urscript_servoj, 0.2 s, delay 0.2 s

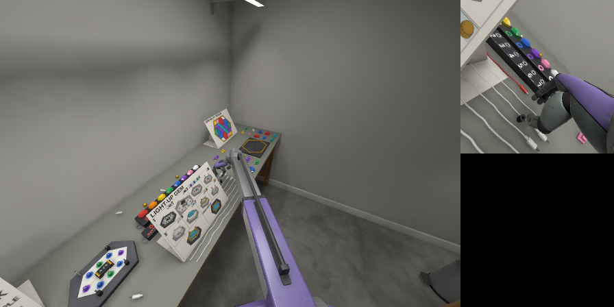R joints 4 85 295 35 -70 -71, 866 55 940, 0 0 -100, 51 86 1, 28, tips 15 26 122, 24 69 123, 7 70 123, -9 31 78, -18 32 70. Torso joints 706. Base. Camera 43 152 1703, 80 -17 -57, -21 -98 0
servoj([0.0648, 1.4865, 0.295, 0.6137, -1.2248, -1.2409])
rq_move(178)
set_thumb([0.015, 0.026, 0.122])
set_index([0.024, 0.069, 0.123])
set_middle([0.007, 0.070, 0.123])
set_ring([-0.009, 0.031, 0.078])
set_little([-0.018, 0.032, 0.070])
set_torso([0.706])
set_base([0.000, 0.000, 0.0000])

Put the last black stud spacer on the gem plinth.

servoj([0.0794, 1.4552, 0.297, 0.6190, -1.2065, -1.2721])
set_ring([-0.009, 0.032, 0.077])
set_little([-0.018, 0.033, 0.070])
set_base([0.000, 0.000, -0.0001])
